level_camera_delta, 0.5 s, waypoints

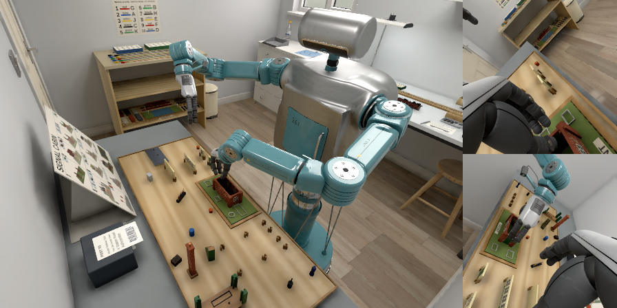R -131 447 864, 0 100 0, 23 0 -97, 96, tips 15 -12 123, 21 106 124, 4 106 125. L -14 593 692, -3 100 2, 52 3 -85, 14, tips 15 -32 124, 21 -61 125, 4 -62 125. Base. Camera 680, 2 59 81, 100 -4 0

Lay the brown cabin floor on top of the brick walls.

R500500500 L500496500500500500508t500510502i500487503m500508494
